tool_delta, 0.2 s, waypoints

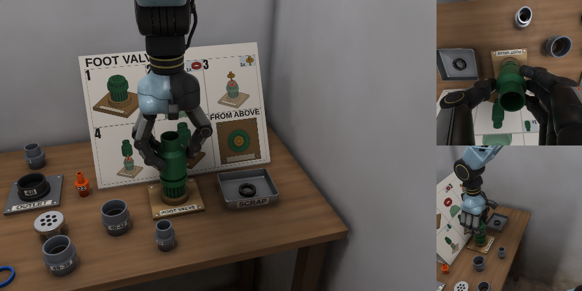R -89 418 613, 0 100 0, -99 -1 -14, 52, tips 0 -35 176, 30 27 177, 0 40 178, -30 27 177. Camera 548, 0 55 84, 100 0 0

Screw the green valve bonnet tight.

R501501500500500550485t500513497i500499500m500487498r500498500
